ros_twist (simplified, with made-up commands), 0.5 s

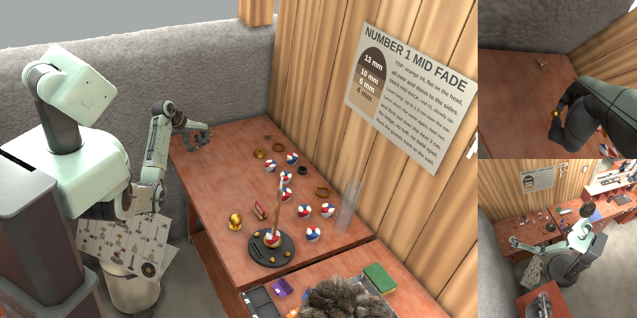R 716 183 814, -6 -29 -95, 97 -23 1, 5, tips 22 38 128, 24 70 131, 8 53 78, -13 51 70. Base. Camera -323 -575 1836, 68 37 -64, 51 -86 5

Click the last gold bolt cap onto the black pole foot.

twist: {linear: {x: -0.104, y: -0.279, z: 0.018}, angular: {x: 0.00, y: 0.00, z: -0.33}}
gripper: {position: 0.000}
thumb: {thumb_x: 0.000, thumb_y: 0.000, thumb_z: 0.000}
index: {index_x: 0.000, index_y: 0.000, index_z: 0.000}
middle: {middle_x: 0.000, middle_y: 0.000, middle_z: 0.000}
ring: {ring_x: 0.000, ring_y: 0.000, ring_z: 0.000}
cmd_vel: {linear: {x: 0.000, y: 0.000}, angular: {z: 0.000}}
